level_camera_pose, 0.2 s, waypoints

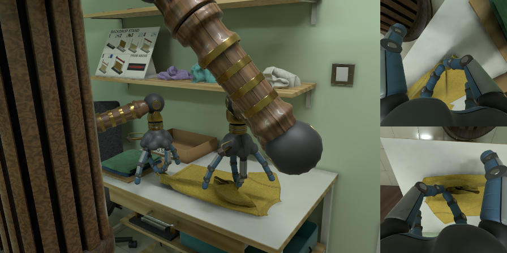R 145 499 1021, 0 100 0, -16 0 99, 0, tips 0 -10 176, 115 0 177, 0 9 175, -122 0 175. L -149 538 1228, 0 100 0, -77 0 64, 1, tips 0 11 175, 116 0 177, 0 -9 174, -116 0 177. Base. Camera 617, -1 28 96, 100 4 0
R536625505500600500484500599000t500500500i500500500m500500500r500500500 L463634557500600500423500564001t500500500i500500500m500500500r500500500 B500500500

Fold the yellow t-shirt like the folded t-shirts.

R533625501500600500484500599000t500505497m500490494 L461635555500600500423500564000t500495497i500500499m500508495r500500499
